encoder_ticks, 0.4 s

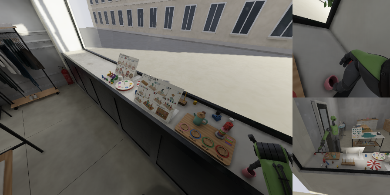R joints 13 37 101 -108 77, 458 -460 86, 1 0 -100, 12 -99 0, 65, tips 15 7 124, 24 87 125, 6 87 126, -10 40 66. Torso joints 822. Base. Camera 126 29 673, 73 26 -63, 34 -94 0
2200,2470,3201,822,2919,65,15,7,124,24,87,125,6,87,126,-10,40,66,822,0,0,2048

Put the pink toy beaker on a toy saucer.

2205,2467,3192,826,2915,65,16,7,124,24,87,125,6,87,126,-10,40,66,822,-36,-1,2068
